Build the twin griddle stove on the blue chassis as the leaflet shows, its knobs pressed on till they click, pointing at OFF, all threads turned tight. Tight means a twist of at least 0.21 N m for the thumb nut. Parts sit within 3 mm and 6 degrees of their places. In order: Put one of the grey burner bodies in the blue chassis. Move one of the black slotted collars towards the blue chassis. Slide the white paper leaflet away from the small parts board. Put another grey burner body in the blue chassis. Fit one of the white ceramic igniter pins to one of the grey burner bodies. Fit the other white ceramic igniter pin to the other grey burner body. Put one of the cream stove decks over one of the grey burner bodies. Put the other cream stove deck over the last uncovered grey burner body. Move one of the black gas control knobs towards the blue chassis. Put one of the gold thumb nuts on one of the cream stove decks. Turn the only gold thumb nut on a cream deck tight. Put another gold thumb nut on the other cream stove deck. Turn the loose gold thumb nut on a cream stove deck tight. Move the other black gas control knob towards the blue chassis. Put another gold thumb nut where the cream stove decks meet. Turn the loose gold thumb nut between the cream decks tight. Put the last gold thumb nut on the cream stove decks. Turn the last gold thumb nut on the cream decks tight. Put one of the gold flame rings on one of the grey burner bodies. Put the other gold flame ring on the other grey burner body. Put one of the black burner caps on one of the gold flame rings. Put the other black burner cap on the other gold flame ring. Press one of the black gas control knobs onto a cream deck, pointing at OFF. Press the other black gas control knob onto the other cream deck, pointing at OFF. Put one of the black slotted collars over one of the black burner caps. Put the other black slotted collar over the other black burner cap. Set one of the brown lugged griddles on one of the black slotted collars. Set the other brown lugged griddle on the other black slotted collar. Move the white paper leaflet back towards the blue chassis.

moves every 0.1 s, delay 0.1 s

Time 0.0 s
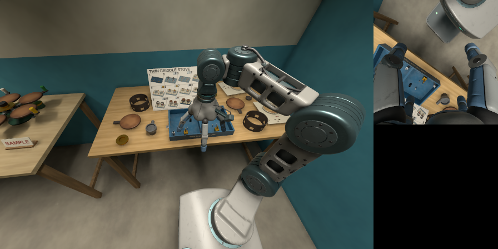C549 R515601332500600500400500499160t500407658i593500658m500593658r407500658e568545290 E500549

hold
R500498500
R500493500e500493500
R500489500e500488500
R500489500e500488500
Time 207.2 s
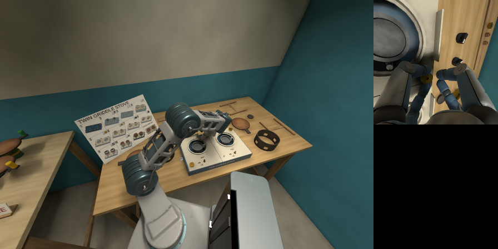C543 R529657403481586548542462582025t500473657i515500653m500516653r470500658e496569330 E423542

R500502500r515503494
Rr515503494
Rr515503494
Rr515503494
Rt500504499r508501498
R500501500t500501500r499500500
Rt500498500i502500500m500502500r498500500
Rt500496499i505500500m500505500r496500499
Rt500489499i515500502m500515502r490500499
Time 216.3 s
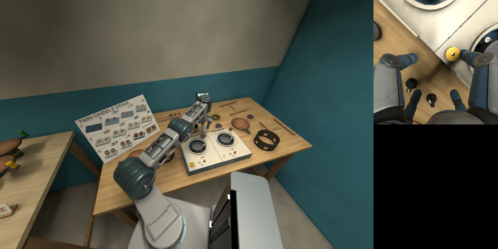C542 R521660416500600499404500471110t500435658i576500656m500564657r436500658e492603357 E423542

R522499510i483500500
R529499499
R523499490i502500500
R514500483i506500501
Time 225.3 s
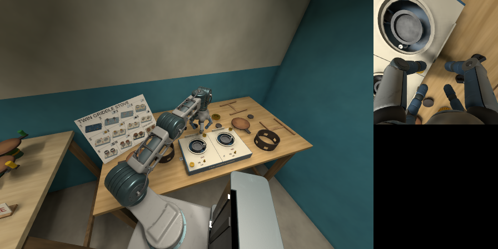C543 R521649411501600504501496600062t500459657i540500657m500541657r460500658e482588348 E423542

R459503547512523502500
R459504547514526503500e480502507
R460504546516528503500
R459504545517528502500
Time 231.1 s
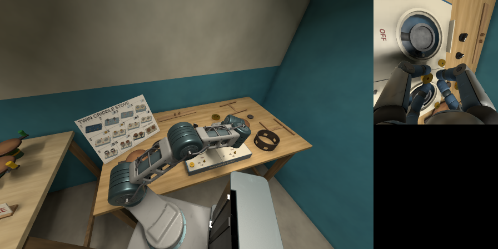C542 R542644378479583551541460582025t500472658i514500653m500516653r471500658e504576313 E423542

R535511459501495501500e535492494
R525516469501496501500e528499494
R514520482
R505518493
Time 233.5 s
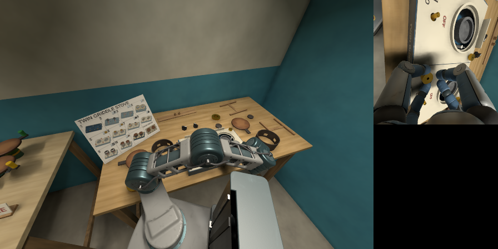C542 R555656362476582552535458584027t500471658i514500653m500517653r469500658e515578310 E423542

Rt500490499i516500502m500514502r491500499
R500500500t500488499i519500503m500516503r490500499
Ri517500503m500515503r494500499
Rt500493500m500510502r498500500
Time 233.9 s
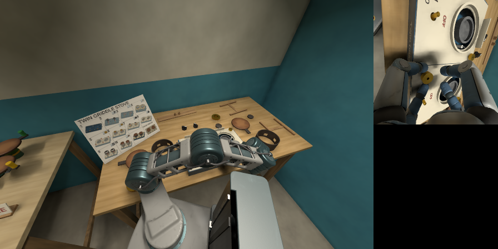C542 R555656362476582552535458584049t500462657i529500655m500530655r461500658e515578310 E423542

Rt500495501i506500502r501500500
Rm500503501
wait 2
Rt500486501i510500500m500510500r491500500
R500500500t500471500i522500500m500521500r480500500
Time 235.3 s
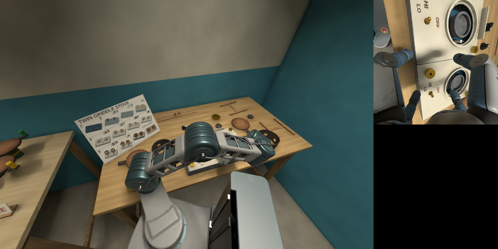C542 R557652358482590541554475580118t500427656i564500658m500564658r434500657e511573311 E423542

R501504494479527501500
R502504495479528500500t500502500
R502505495480529498500
R502507494482528496500
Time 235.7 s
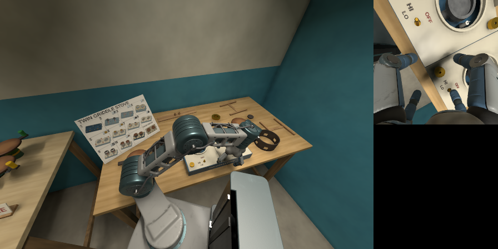C543 R558654354491598518582497557110t500435657i564500658m500564658r435500657e502570316 E423542

R503511492485523495500
R505514489489516496500e495510510
R514511484493509497500e503511504
R521504479
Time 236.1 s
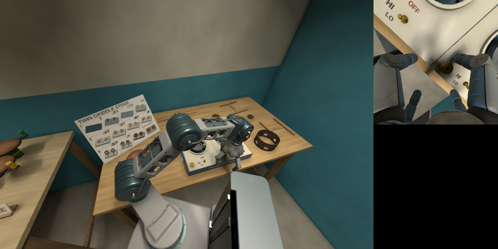C543 R561659349500600501595500530110t500435657i565500658m500564658r435500657e498574321 E423542

R518500478
R510500477i493500500
R496500479i487500501
R483501484i485500501
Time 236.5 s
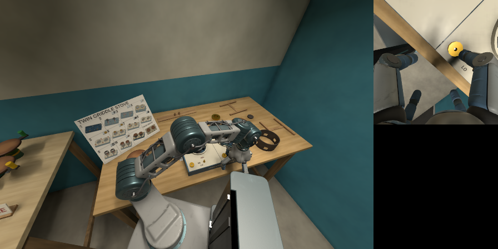C543 R566659340501600500596499527110t500435657i570500657m500564658r435500657e499573318 E423542

R474501497i488500500e483486495
R474500508e483486500
R481500516i501500500
R489500520i505500500
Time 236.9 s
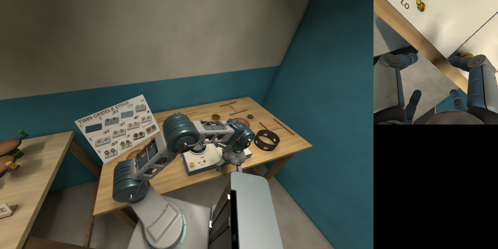C542 R557659341501600500596500529110t500435657i553500657m500564658r435500657e494569317 E423542

R502501519i510500501
R515501514i512500500
R526500505i513500500
R530500495i506500500
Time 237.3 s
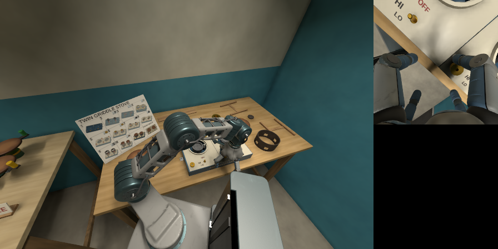C542 R559659347500600499595500531110t500435657i567500657m500564658r435500657e496570320 E423542

R522500485
R511499480i492500501
R497500480i486500502
R484501484i481500502
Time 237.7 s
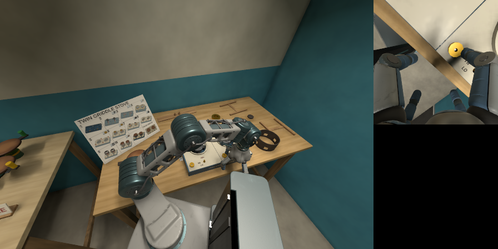C543 R566659341502600500596499528110t500435657i578500656m500564658r435500657e500572319 E423542

R473501494i480500501
R468501506i488500500
R479500517i497500500
R490501520i503500500
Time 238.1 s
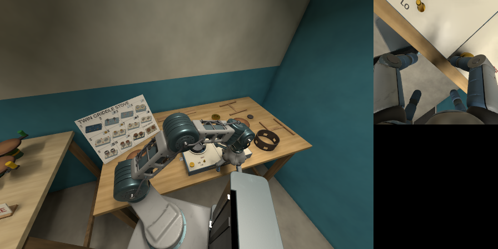C542 R557659342501600500596499529110t500435657i553500657m500564658r435500657e494568317 E423542

R503500518i507500501
R514500515i511500501
R515500508i512500500
R512501503i508500500
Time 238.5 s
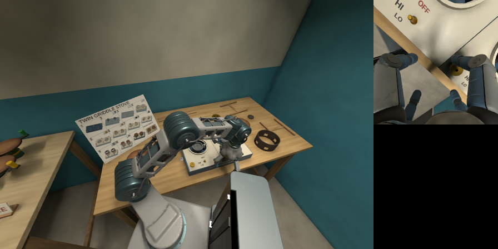C542 R558659347500600500595500531110t500435657i563500658m500564658r435500657e496570320 E423542

R505500499
hold
R502500500i497500500
R507500498i496500500
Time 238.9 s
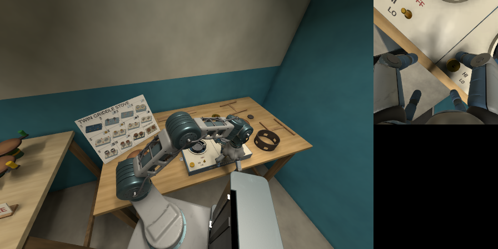C543 R559660347500600500595500530110t500435657i570500657m500564658r435500657e497571321 E423542

R516500494i494500500
R520500488i492500500
R516500481i489500500
R504500479i485500501
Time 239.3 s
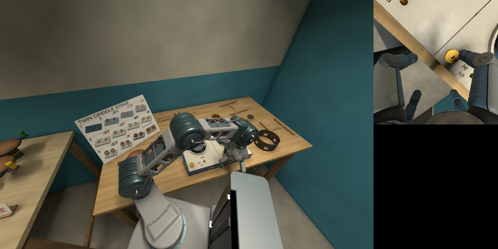C543 R565660345501600500595500530110t500435657i576500656m500564658r435500657e499572321 E423542

R490500481i482500501
R478501490i484500501
R472501502i491500500e480495493
R478500511i497500500
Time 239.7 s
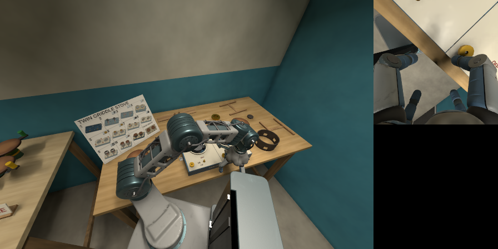C542 R561660339501600500596499529110t500435657i557500657m500564658r435500657e498570318 E423542

R486500517i503500500
R498500518i507500500
R510500517i511500501
R521500509i513500501
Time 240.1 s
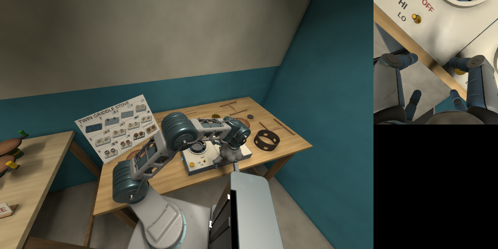C542 R557660346500600499595500531110t500435657i557500657m500564658r435500657e495570320 E423542

R528500499i510500500
R526501488i503500500
R517500481i495500500
R505500479i489500501
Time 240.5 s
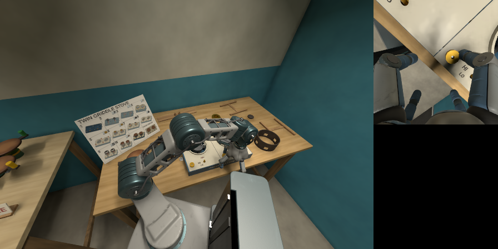C543 R565660344500600500595500530110t500435657i579500656m500564658r435500657e500572320 E423542

R491500481i483500502
R479500487i479500502
R469501498i482500501
R471501511i492500500
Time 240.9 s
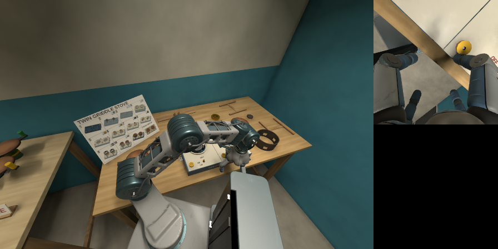C542 R560660340501600500596499527110t500435657i557500657m500564658r435500657e496569317 E423542

R484500519i499500500
R498500519i505500500
R510500516i510500500
R521500509i512500500
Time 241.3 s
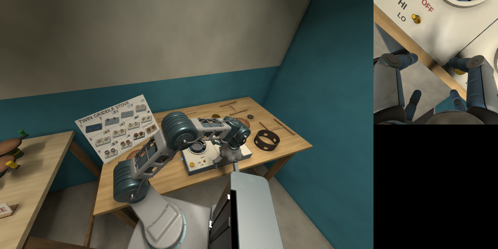C542 R556660346500600500595500530110t500435657i553500657m500564658r435500657e494569319 E423542

R529500499i510500500
R527500488i502500500
R518499480i495500501
R512495479i488500501
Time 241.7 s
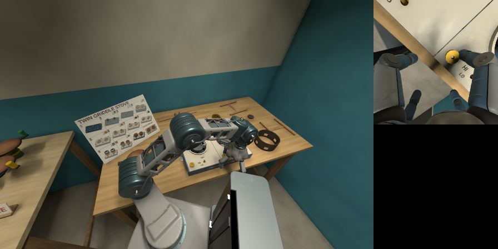C543 R565660345500600500595500531110t500435657i577500656m500564658r435500657e500572321 E423542

R512488482i483500502
R509488488i481500501
R506493496i492500500
Ri499500500
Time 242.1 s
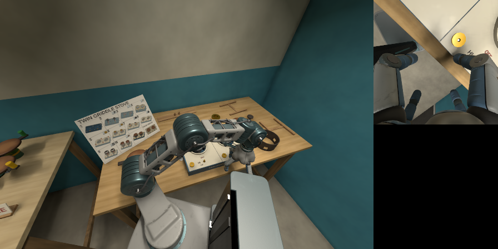C542 R569656339500600500596500529110t500435657i562500657m500564658r435500657e502571320 E423542

R500499501i503500500
hold
R499499502500498500500t500506500i493500500m500494500r507500500
R493498510500490500500t500512500i488500500m500488500r513500500
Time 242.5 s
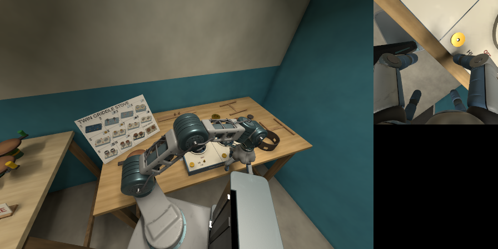C543 R569656340500600500595500531108t500436657i562500657m500563658r436500657e502571320 E423542

R487497520500479500500t500512500i488500500m500488500r513500500e491502505
R484500524500469501500t500512500i488500500m500488500r512500500
R485503523500463501500t500512500i488500500m500488500r512500500
R487505522500460500500t500512500i488500500m500488500r512500500
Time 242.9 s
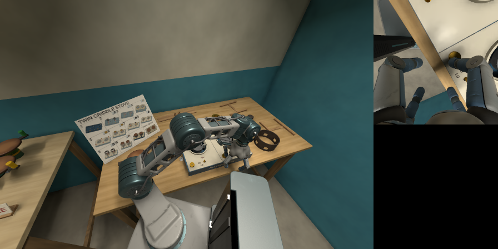C542 R563656348500600500575500566077t500452657i547500658m500549658r451500657e499572322 E423542

R486505522500460500500t500512500i488500500m500488500r512500500
R484508523500467501500t500512500i488500500m500487500r512500500
R485511522500477501500t500512500i490500501m500487500r512500500
R489510516500488500500t500512500i494500503m500487500r512500500
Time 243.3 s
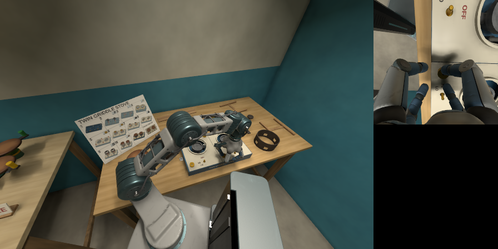C542 R557659358499600500537501593047t500468658i529500656m500534658r466500657e497573326 E423542

Rt500512500i491500501m500487500r512500500
Rt500512500i489500500m500487500r512500500
Rt500505500i494500500m500494500r511500500
Rt500499500i499500500m500497500r505500500
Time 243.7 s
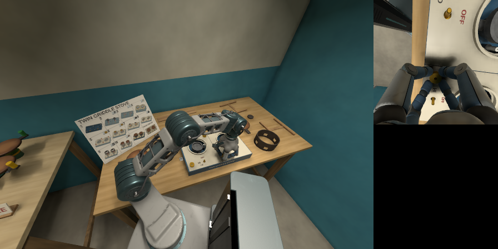C542 R556659359500600500534500594024t500478659i521500658m500522659r478500658e496573326 E423542

Rt500506497i492500496m500492496r506500497
Rt500514493i481500490m500481490r517500490
Rt500517492i477500488m500477488r521500488
Ri478500488m500478488
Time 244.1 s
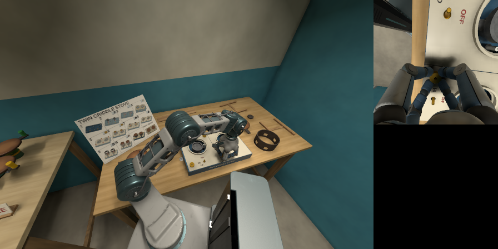C542 R556660359500600500534500594022t500479658i520500658m500520658r479500657e496573326 E423542

R500499500500511500500t500516492i477500487m500477487r521500488
R500499500500531500500
R501499500500547500500t500516492i476500487m500476487r522500488e500502499
R500499500500552500500t500518491i474500485m500474485r524500486
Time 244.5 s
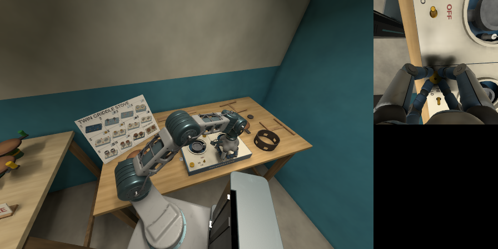C543 R556660359499600500559500581021t500480657i520500657m500520658r479500657e496573326 E423542

R500499500500553500500t500520489i471500482m500471482r527500483
R500499500500553500500r528500483
R500499500500553500500t500520489
R500499500500553500500
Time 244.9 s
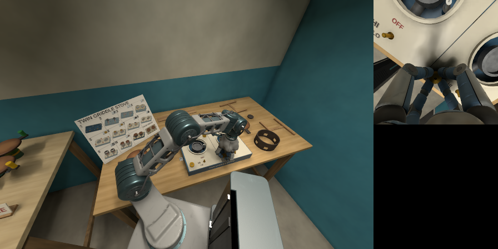C542 R556660359500600500600500508021t500480657i520500657m500520657r480500657e496572326 E423542

R500499500500553500500
R500499500500553500500
R500499500500553500500
R500499500500553500500e499501499
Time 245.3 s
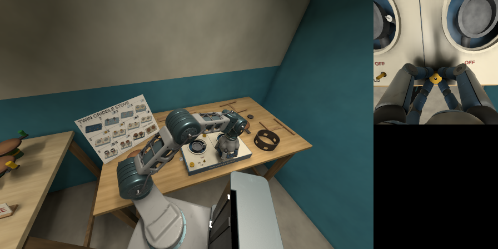C542 R556660359500600500577500436021t500480657i519500657m500520657r480500657e496571327 E423542

R500499500500553500500
R500499500500552500500
R500499500500553500500
R500498500500553500500
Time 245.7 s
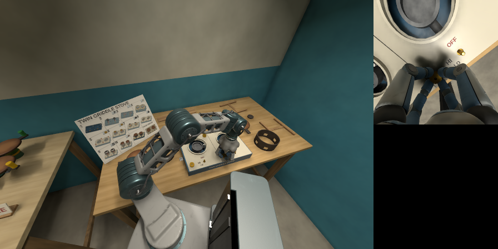C542 R556660359500600500522500402021t500480657i519500657m500520657r480500657e496571326 E423542

R500499500500542500500
R500499500500522500500
hold
hold
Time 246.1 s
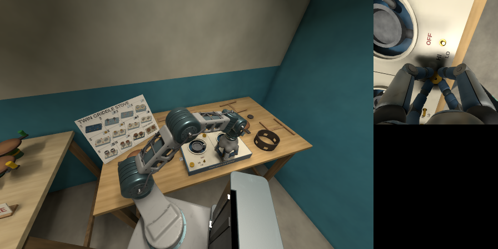C542 R556660359500600500475500403021t500480657i519500657m500520658r480500657e496570327 E423542

hold
hold
R500498500
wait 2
Rt500510495i485500492m501484492r515500492
R501498501500500500500t500499500i501500500m500499500r501500500
R501497501t500498500i502500500m500502500r498500500
R500495500t500496500i504500500m500504500r496500500
R499488500t500490500i511500500m500510499r490500499
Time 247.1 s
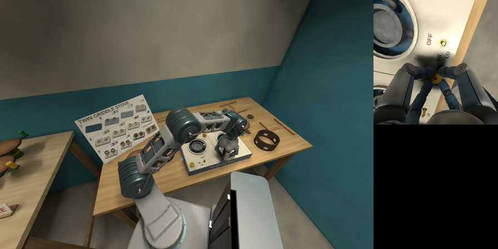C542 R557659359500600500476500403026t500478657i522500657m500523658r477500658e496570327 E423542

R495480500500499500500t500478500i522500500m500524498r478500499
R481478502500496500500t500469500i531500500m500531499r469500500
R464480504500492500500t500470500i531500500m500530500r470500500
R450485504500486500500
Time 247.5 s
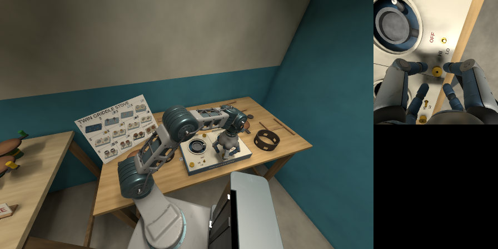C543 R553652359500600500478500402067t500457657i541500658m500543657r458500657e492567325 E423542

R445489505500481500500e461487484
R446491505500481501500
R449493505500484501500
R458494504499489500500
